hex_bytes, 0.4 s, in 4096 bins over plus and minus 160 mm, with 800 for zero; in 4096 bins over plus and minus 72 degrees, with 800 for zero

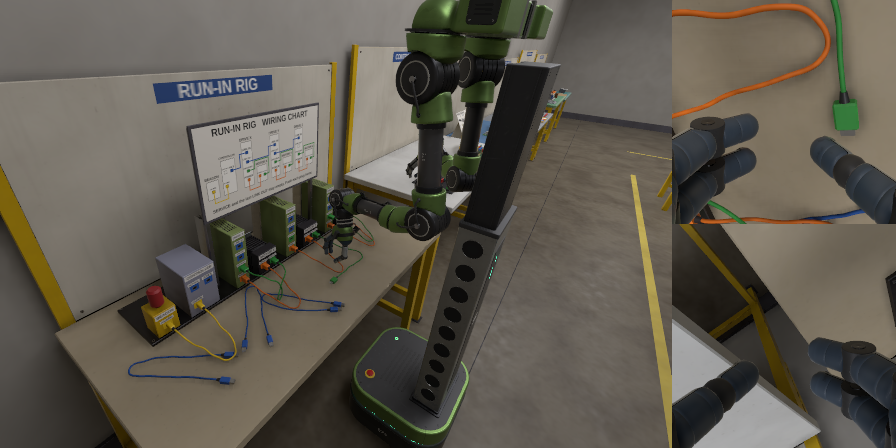R 422 599 1579, -38 91 19, -85 -26 -46, 30, tips 0 -24 146, 12 23 146, -12 23 147. L 23 742 1045, -29 95 13, 58 28 -77, 31, tips 0 25 146, 12 -24 146, -12 -24 146. Base. Camera 843, 2 50 87, 100 -5 0

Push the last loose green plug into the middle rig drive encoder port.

800800800800800800C3580080080080080080080080080079A8F29697697FC791BFE800800800800800800800800800800800800
